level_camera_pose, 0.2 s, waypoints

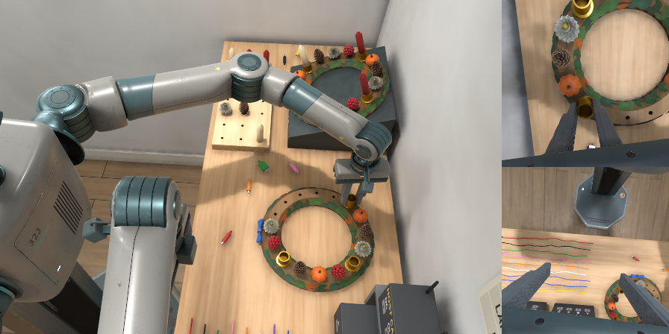R -130 714 260, 0 100 0, 14 0 99, 128. L 270 1027 606, 0 100 0, -100 0 -4, 29. Base. Camera 1091, 0 82 57, 100 1 0
R468678315500600500514500599128 L568757402500600500400500496029 B500500500

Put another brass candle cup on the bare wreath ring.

L567758402500600500400500496000
